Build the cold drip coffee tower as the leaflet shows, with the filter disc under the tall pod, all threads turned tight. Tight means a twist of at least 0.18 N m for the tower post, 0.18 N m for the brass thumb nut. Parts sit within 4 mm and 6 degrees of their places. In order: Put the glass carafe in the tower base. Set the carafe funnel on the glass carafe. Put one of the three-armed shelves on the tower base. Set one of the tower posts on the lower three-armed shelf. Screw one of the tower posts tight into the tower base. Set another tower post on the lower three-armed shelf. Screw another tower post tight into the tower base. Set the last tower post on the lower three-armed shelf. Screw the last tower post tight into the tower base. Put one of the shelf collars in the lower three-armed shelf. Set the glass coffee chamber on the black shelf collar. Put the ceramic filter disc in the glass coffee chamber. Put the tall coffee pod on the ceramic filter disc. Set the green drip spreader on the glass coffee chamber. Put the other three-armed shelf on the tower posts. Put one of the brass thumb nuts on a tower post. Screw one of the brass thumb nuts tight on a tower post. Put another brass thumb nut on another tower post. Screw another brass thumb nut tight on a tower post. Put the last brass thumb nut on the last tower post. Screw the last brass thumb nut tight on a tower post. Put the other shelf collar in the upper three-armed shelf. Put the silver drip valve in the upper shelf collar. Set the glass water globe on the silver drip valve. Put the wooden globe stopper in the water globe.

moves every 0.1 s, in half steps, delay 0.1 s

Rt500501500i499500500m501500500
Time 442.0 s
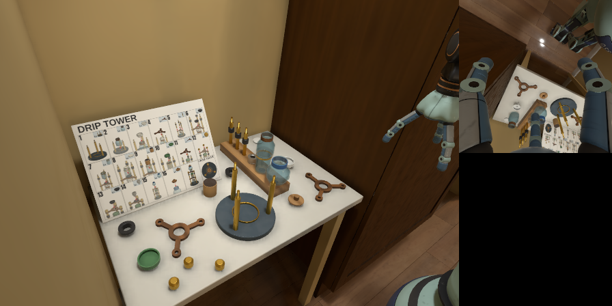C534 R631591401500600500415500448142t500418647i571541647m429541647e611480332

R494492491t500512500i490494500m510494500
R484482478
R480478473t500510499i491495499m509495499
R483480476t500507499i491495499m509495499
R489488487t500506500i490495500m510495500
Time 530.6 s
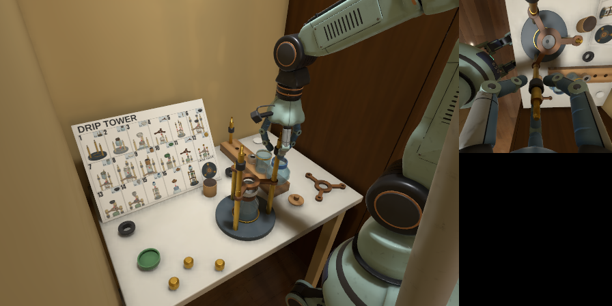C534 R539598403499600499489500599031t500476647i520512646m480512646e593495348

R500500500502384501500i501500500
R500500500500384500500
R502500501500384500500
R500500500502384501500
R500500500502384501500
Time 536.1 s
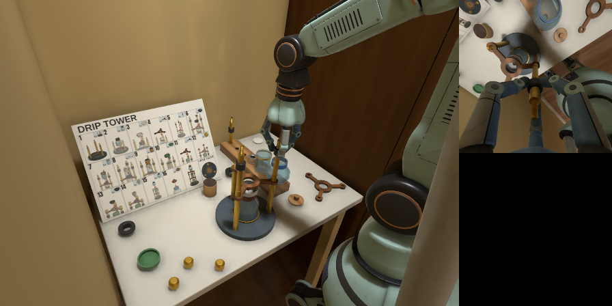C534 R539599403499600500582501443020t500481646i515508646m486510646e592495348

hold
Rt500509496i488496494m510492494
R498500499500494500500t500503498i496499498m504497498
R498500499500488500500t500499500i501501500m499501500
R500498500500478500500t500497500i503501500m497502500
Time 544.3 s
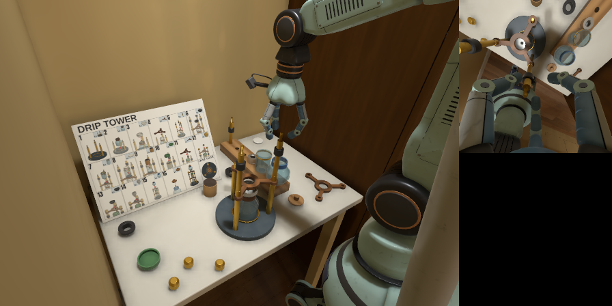C534 R537587410499600499576501565049t500466647i528516646m473516646e591495349

R465528615503442500500
R464536612503442500500m499500501
R464538612502442501500
R465538610502444501500
R464540612502444501500
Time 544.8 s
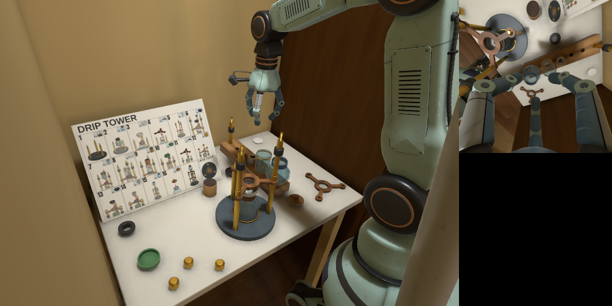C534 R528593441500600499530501595050t500467647i528516646m471517647e572500373

R463542614502442501500
R464542612503444502500
R464542612503444502500
R464544612502444501500
R464548609502446501500
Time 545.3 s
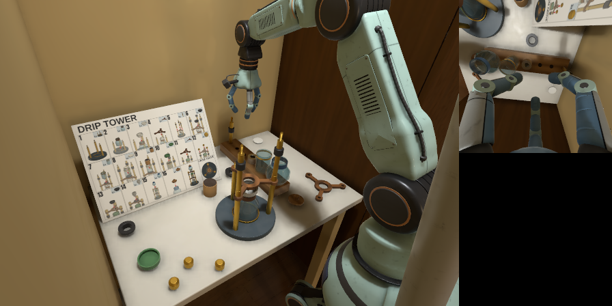C534 R518603471500600499477501597050t500467647i528516646m471517647e559516399

R464550605503448502500
R467550597503452502500
R479548564502468501500
R489542529502486501500
R494522508
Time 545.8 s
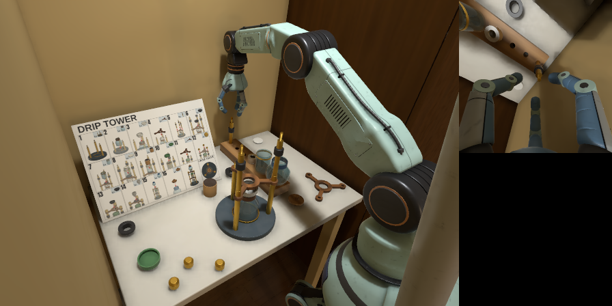C534 R510617497500600499437501578050t500467647i528516646m471517647e551545422

hold
R500502500
hold
hold
hold
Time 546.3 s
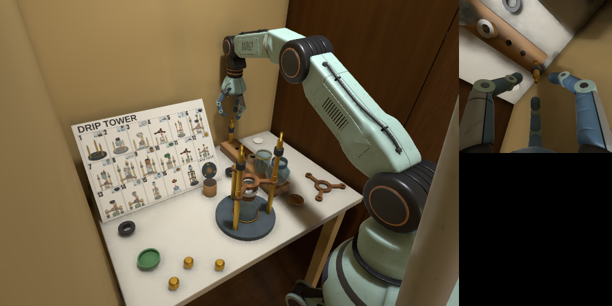C534 R509619498499600500437500577050t500467647i528516646m471517647e551545422

R499524502t500505500i496498501m505497500
R499548502
R497566500t500505500i496498500m505497500
R498572499t500505500i495497500m505497500
R500556500t500505500i495497500m505497500
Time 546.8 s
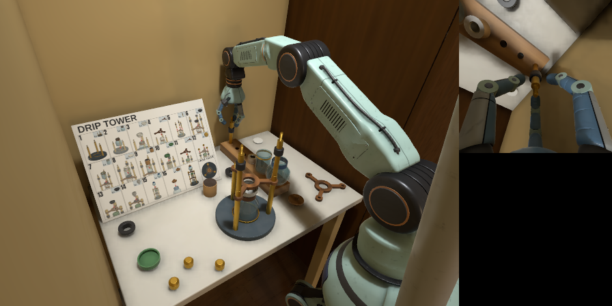C534 R509630498499600500437500577040t500473647i525515647m476514647e550548423

R501538498t500505500i495497500m505497500
R500514500t500505500i495497500m505497500
R500504500t500505500i495497500m505497500
Rt500505500i495497500m505497500
Rt500505500i495497500m506497500
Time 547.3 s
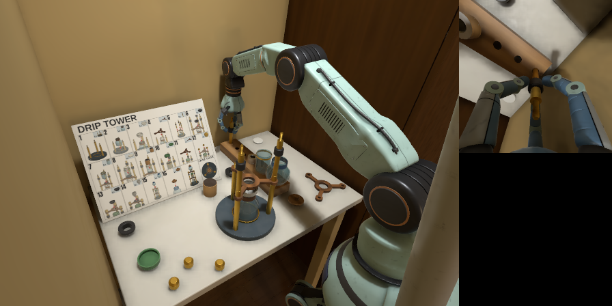C534 R509637498499600500437499577024t500480647i518510647m483510647e549551425

Rt500503499i495497498m505497498
Rt500508495i488493493m512493493
Rt500514492i481489488m518489488
R500500500501500498500t500516492i480489488m520489487
R500494500t500515493i482489489
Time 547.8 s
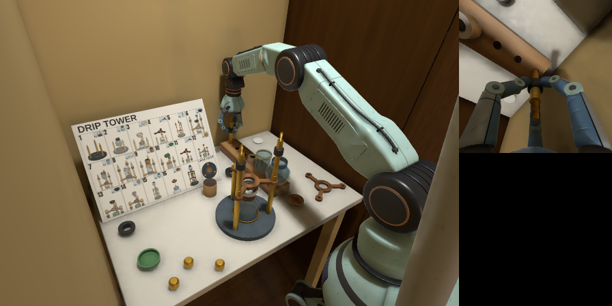C534 R509637498500600500437500577020t500482646i515509646m485508647e549551424

R500470500
R500444497500496500500m519490489
R501428481500480500500
R504430461500460500500
R503438441498440499500
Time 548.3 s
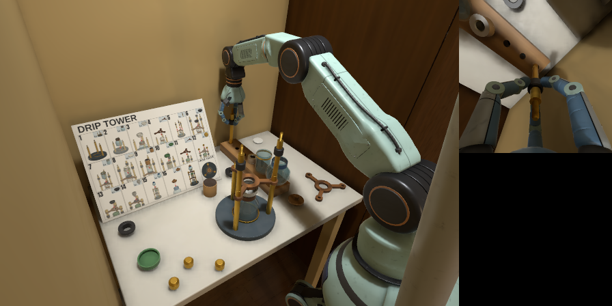C534 R509625495500600501429499570020t500482646i515509646m485508647e550545422

R502450428498424499500
R502460425498418499500
R502462425498416499500
R500464424498414499500
R502464425498414499500
